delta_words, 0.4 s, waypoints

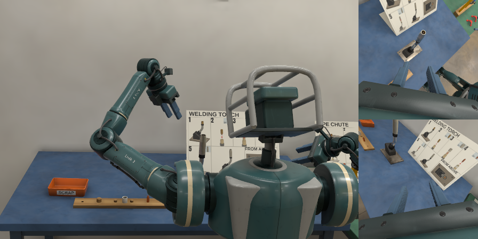R 468 550 1544, -62 48 62, 40 -48 78, 50. L 3 421 1554, 45 85 29, 68 -12 -72, 40. Base. Camera 766, 1 27 96, 100 -5 0

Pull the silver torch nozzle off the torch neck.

R left 136 down 25 away 51 tipnear 3 cw 6 tipleft 6 L left 42 down 56 away 61 tipnear 15 ccw 8 tipleft 18 close 14
